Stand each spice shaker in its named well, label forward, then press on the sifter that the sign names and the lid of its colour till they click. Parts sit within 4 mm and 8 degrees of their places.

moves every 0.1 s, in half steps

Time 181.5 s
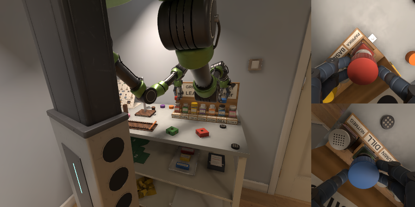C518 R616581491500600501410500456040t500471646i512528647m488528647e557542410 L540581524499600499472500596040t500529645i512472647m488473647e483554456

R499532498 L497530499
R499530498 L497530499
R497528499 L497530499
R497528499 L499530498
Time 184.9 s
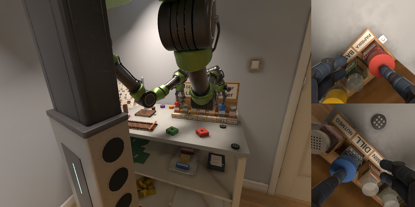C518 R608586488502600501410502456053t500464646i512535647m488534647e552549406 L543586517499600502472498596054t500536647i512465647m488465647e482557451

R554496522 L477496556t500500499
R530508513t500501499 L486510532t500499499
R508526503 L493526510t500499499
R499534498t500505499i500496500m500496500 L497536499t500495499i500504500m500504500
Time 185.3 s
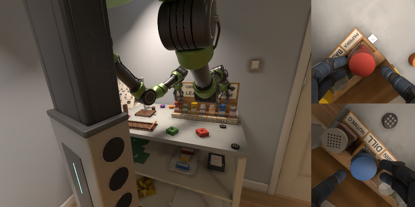C518 R616587491500600500410500456054t500463646i512535647m488534647e556543409 L540586525500600500472500596054t500537646i512465647m488465647e481556455

R498532496t500506500i500495500m500495500 L497532497t500494499i500505500m500505500
Rt500506500i500495500m500495500 L499520498i500505500m500505500
Rt500506500i500495500m500495500 Lt500495500i500506500m500505500
R499502498t500506500i500494500m500494500 Lt500495500i500506500m500505500
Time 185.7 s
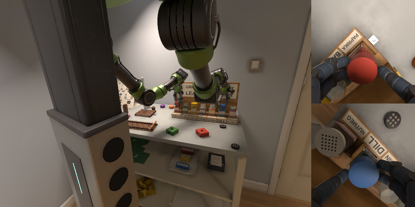C518 R616591491500600500410500456043t500470646i512530647m488530647e556544409 L540591525500600500472500596043t500531645i512470647m488470647e480556454

Rt500501500i500494500m500494500 Lt500495500i500501500m500505500
Rt500503499i500498499m500498499 Lt500498499i500502499m500501499
Rt500506498i500496499m500496499 Lt500495499i500505499m500503499
Rt500508498
Ri500496499m500496499 Lt500496499i500504499
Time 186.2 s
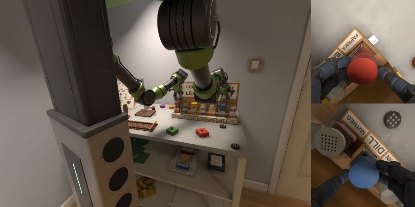C518 R616591491500600500410500456040t500471646i512528647m488528647e556544409 L540591525500600500472500596040t500529645i512471647m488471647e480556454

R499496498 L499496498i500505499m500504499
R499486498 L499486498t500496499
R497476499 L499476498t500495499
R497474499 L499474498
hold
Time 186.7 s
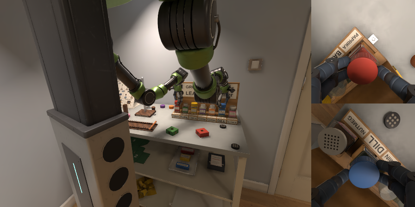C518 R616589491500600500410500456040t500472646i512529647m488528647e556544409 L540589525500600500472500596040t500529645i512472647m488472646e481556454

R498490496 L497490497
hold
hold
hold
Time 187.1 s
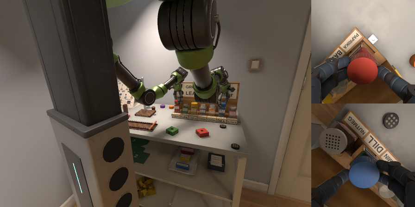C518 R616588491500600500410500456040t500472646i512529647m488529647e556544409 L540588525500600500472500596040t500529645i512472647m488472646e481556454

hold
hold
R499508498 L499510498
R499518498t500504499i500496499m500496499 L501520497t500496499i500504499
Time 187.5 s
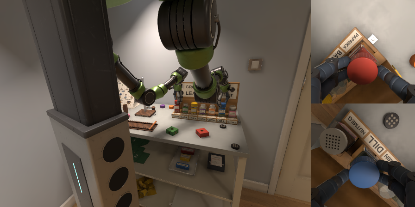C518 R616589491500600500410500456040t500472646i512529647m488529647e556544409 L540589525500600500472500596040t500529645i512472647m488472646e481556454

R499520498t500501500i500499500m500499500 L501522497t500499500i500501500m500501500
R499512498t500499500i500501500m500501500 Lt500501500i500499500m500499500
Rt500498500i500502500m500502500 L499504498t500502500i500498500m500498500
R497496497t500497500i500504500m500504500 L497496497t500503500i500496500m500496500
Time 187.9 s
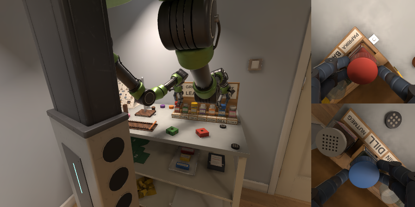C518 R616591491500600500410500456043t500470646i512530647m488530647e556544409 L541591525500600500472500596043t500530646i512470647m488471647e480556454

R497476497t500496500i500505500m500505500 L497476497t500504500i500495500m500495500
R498456495t500496500i500503500m500503500 L495456498t500505500
R497454479500502500500 L478454494500498500500m500497500
R495466459500504500500 L454468490500496500500t500504500i500497500m500497500
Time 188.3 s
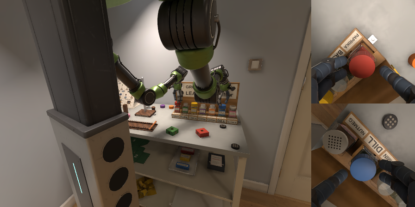C518 R616585490500600500410500456051t500466646i512534647m488533647e556544409 L539586524500600500471500596053t500536645i512466647m488466646e481556455

R489488435500508500500 L420488483500490500500i500497500m500497500
R481504423502510499500 L398502477500486500500
R475528415499512498500 L379510473498482501500
R471550414499512498500 L368516473498482501500
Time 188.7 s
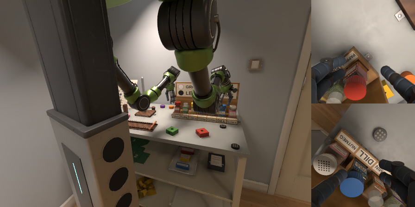C518 R613587478501600501408501461051t500465646i512534647m488533647e553553400 L522586521500600500464500593057t500538645i512463647m488464646e472563451

R470572422498510501500 L362520476498480501500
R470584432498510501500 L361522477500480500500
R472584447498508501500 L361524483500478500500
R477576458500508500500 L359524488500478500500
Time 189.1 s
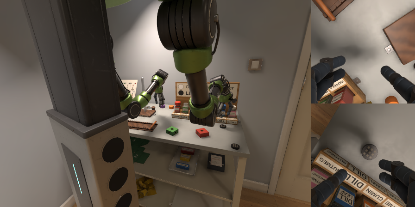C518 R609599468501600500406501466051t500465646i512534647m488533647e547562390 L502589518501600500455500589057t500538645i512463647m488464646e458570443

R481560467 L359522499498478501500
R487546475500504500500 L358522506499478503500
R492526486 L360522516499478503500
R495512493 L361524522501478502500
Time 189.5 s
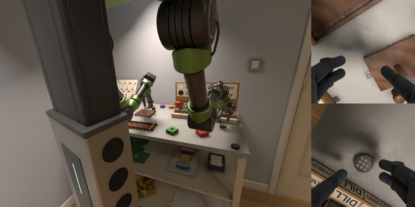C518 R607608463500600500405500469051t500465646i512534647m488533647e544565385 L476594519501600499442501582057t500538645i512463647m488464646e447574438

L364522530501480502500
L365522536500480500500
L367522541501480502500
L369524545501478502500
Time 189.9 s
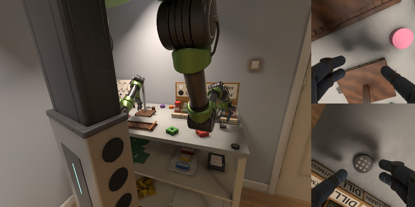C518 R606608463500600500405500469051t500465646i512534647m488533647e544565385 L454598525501600499433501574057t500538645i512463647m488464646e441575436

L374526543501480502500
L384528540501482502500
L412530528
L443528519501492502500
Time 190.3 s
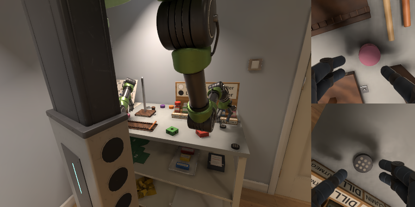C518 R606608463501600500405500469051t500465646i512534647m488533647e544565385 L436603532501600499426501568057t500538645i512463647m488464646e438574439

L471524509
L486520504
L496512500502500499500
hold
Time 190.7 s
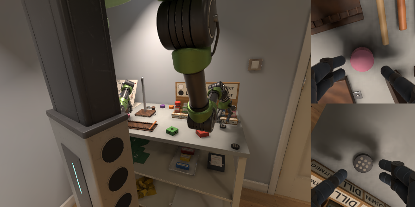C518 R606608463501600500405500469051t500465646i512534647m488533647e544565385 L433606533500600499426501567057t500538645i512463647m488464646e437574439

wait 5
L500498496
hold
hold
hold
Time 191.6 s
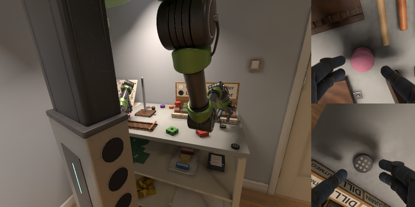C518 R606608463501600500405500469051t500465646i512534647m488533647e544565385 L433606533501600500426501567057t500538645i512463647m488464646e437574438

R501518497 L501520497501500502500
R501536497501500502500 L501538497
R501548497 L501550497
R501546497t500504500i500495500m500495500 L499544498t500496500i500504500m500504500
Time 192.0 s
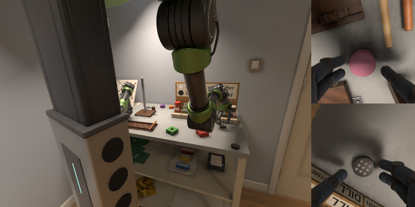C518 R607613463500600500405500469051t500465646i512534647m488533647e544566385 L433611533500600500426500567057t500538645i512463647m488464646e437575437

R501532497t500505500 L499530498t500495500i500505500m500505500
Rt500505500i500495500m500495500 L499516498t500495500i500505500m500505500
R499504498t500505500i500494500m500494500 Lt500495500i500505500m500505500
Rt500505500 Lt500495500i500505500m500505500
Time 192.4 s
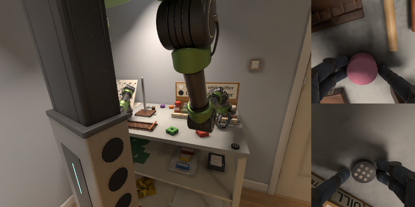C518 R607616463500600500405500469042t500470646i512529647m488529647e544566385 L433615533500600500426500567047t500532646i512468647m488468647e437575436

Rt500505500i500494500m500494500 Lt500495500i500506500m500505500
Rt500505500i500494500m500494500 Lt500495500i500506500m500505500
Rt500506500i500494500m500494500 Lt500498500i500502500m500501500
Rt500502499i500498499m500498499 Lt500495498i500503498m500503499
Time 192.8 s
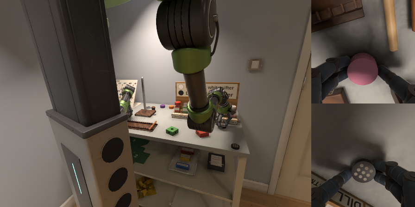C518 R607616463500600500405500469034t500474646i512525647m488524647e544566385 L433615533500600500426500567042t500530646i512471647m488471647e437575436

Rt500505498i500497498m500497498 Lt500494498i500504498m500504499
Rt500506497i500496498m500496498 L501496497t500493498i500505499m500505499
R498494496t500506498 L501488497
R498478496t500506499 L501476497i500506499
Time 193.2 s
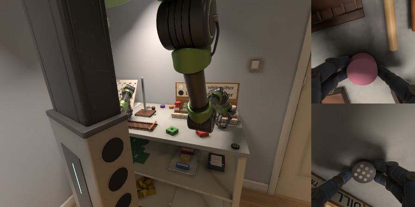C518 R607616463500600500405500469033t500474645i512525646m488524646e544566385 L433614533500600500426500567041t500529645i512471647m488471647e437575436

R498456496 L499456498
R499440498 L499444498
R499452498 L499452498
R499472498 L499472498
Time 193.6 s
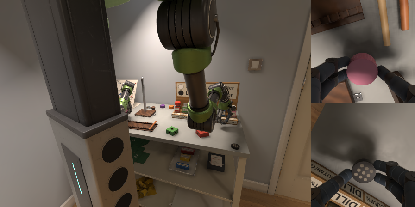C518 R607608463500600500405500469033t500474645i512525646m488524646e544565385 L433607533500600500426500567041t500529645i512471647m488471647e437575438

hold
hold
hold
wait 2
R489484509 L513490485500504500500
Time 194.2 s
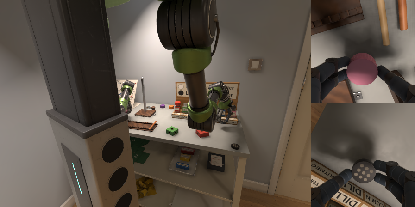C518 R607608463500600500405500469033t500474645i512525646m488524646e544565385 L433606533500600500426500567041t500529645i512471647m488471647e437574438

R476470524500498500500 L531480471500510500500
R459456545500496500500 L552472450500518500500
R445450557500496500500 L566470438500526500500
R433444571500494500500 L580470425500534500500
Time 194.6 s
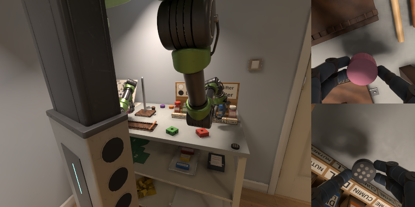C518 R600601471500600500406500467033t500474645i512525646m488524646e543564389 L442602525500600500433500575041t500529645i512471647m488471647e438575433

R425440577500494500500 L589470419500538500500
R420440581500494500500 L593472415500540500500
R419440584501494502500 L595474412499540498500
R418442587501494502500 L596476411499540498500
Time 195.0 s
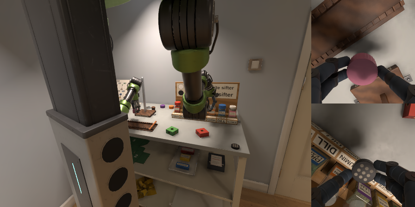C518 R587591485500600500407500464033t500474645i512525646m488524646e541559399 L457598511499600501452499588041t500529645i512471647m488471647e437577423

R418440587501492502500 L596476411497542499500
R417442585 L597476413497542499500
R417444585502494499500 L596476411499542498500
R418446587502494499500 L596478411499542498500
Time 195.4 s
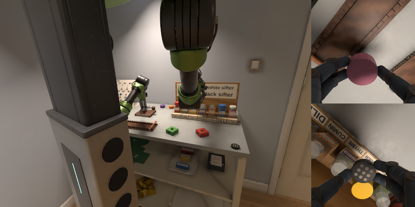C518 R575583498499600500408499461033t500474645i512525646m488524646e537551410 L471595499499600500471500596041t500529645i512471647m488471647e435577417

R416452587502492499500 L593480415499540498500
R419462584 L582486424499534498500
R425476577503494501500 L566494438497526499500
R441494559 L545504458
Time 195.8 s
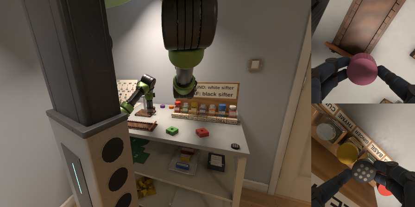C518 R560577514500600501410500457033t500474645i512525646m488524646e532540421 L486592485499600500493500600041t500529645i512471647m488471647e433577415

R457510541503496501500 L526512475499508498500
R477522521500498500500 L512516488
R489526509 L508514492
R496524502
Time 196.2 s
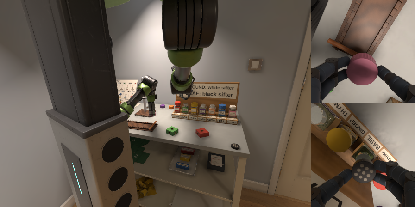C518 R556580518500600500410500456033t500474645i512525646m488524646e529535424 L489595483500600500495500600041t500529645i512471647m488471647e432577414

R499520498
L501500497500502500500
hold
hold
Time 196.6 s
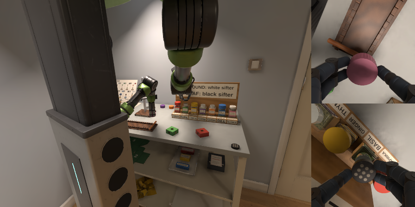C518 R556582518500600501410500456033t500474645i512525646m488524646e529535424 L489595483500600500496500600041t500529645i512471647m488471647e431577414

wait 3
R503498497
hold
R502498495
hold
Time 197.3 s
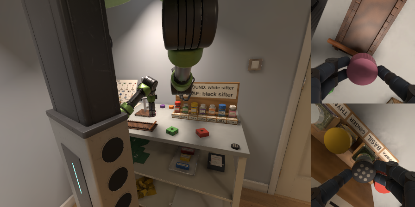C518 R556582518500600501410500456033t500474645i512525646m488524646e529536424 L489595483500600500496500600041t500529645i512471647m488471647e431577414

R500498496
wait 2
R501512497
R499524498
R498530496
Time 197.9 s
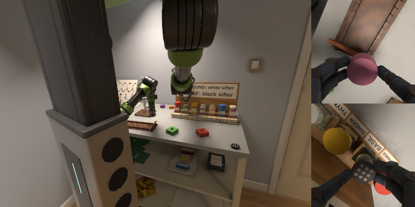C518 R556584518500600501410500456033t500474645i512525646m488524646e530536424 L489595483500600500496500600041t500529645i512471647m488471647e431577414

R498528496
R500526496
R501522497
R501516497 Lt500494499i500505499m500506498
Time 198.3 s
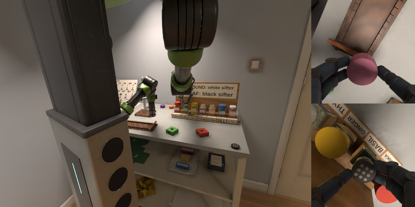C518 R556589518500600501410500456033t500474645i512525646m488524646e529536424 L489595483500600500496500600041t500529645i512471647m488471647e431577414

hold
hold
hold
Rt500504499i500497500m500497500
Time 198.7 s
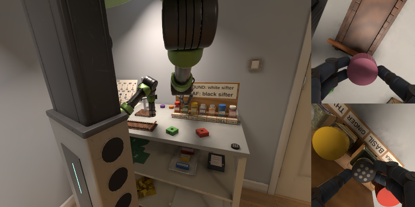C518 R556590518500600501410500456033t500474645i512525646m488524647e529536424 L489595483500600500496500600041t500529645i512471647m488472646e431577414

R501500497t500501500i500499500m500499500
Rt500499500i500501500m500501500
R500498496t500498500i500502500m500502500
R500482496t500496500i500503500m500503500
R494468492t500495500i500504500m500504500
R470468483499500498500i500504500m500505500
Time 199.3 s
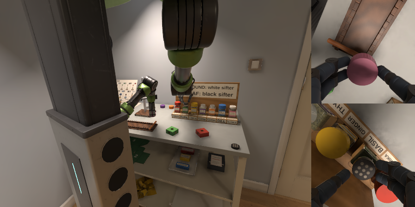C518 R556587518499600501410500456042t500470645i512529647m488528647e529537424 L489595483500600500496500600041t500529645i512471647m488472646e431577414

R448482471t500497500
R450500472i500502500
R470512481
R490526491
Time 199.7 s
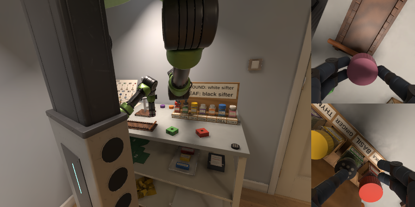C518 R549587514501600500410501456046t500468645i512531647m488531647e526541420 L489595483500600500496500600041t500529645i512471647m488472646e431577414

R498536496
R501544497
R498554496
R498552495t500497502
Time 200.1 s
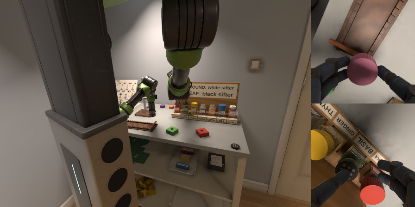C518 R549588514503600503410504456043t500471643i512531647m488531647e525541420 L489595483500600500496500600041t500529645i512471647m488472646e432577414

R498548495t500496503
R498530495t500495504
R498510495t500494504
R498494495
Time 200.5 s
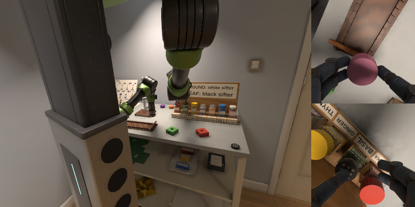C518 R549588514504600502410504456045t500469645i512531647m488531647e525542420 L489595483500600500496500600041t500529645i512471647m488472646e432577414

R504482498t500494503
R528482509
R553488520t500496502
R550498519t500501499
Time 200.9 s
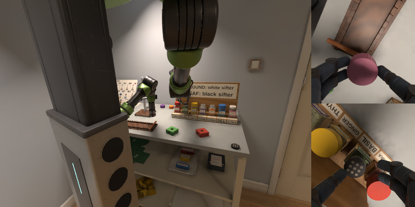C518 R554586517501600500410501456050t500464648i512531647m488531647e527539422 L489595484500600500496500600041t500529645i512471647m488472646e432577414

R531510510t500503498
R510520502
R502524499t500506499i500496500m500496500
R498522496i500495500m500495500
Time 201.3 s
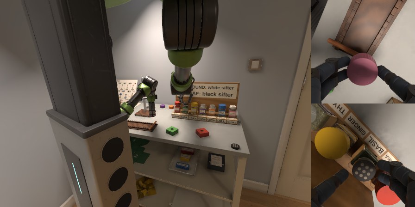C518 R556590518500600500410500456044t500469646i512530647m488530647e529536424 L489595483500600500496500600041t500529645i512471647m488472646e431577414

Rt500505500i500495500m500495500
Rt500505500i500495500m500495500
R501500497t500505500i500495500m500495500
Rt500502500i500495500m500495500
Ri500499500m500499500
Rt500505499i500497499m500497499
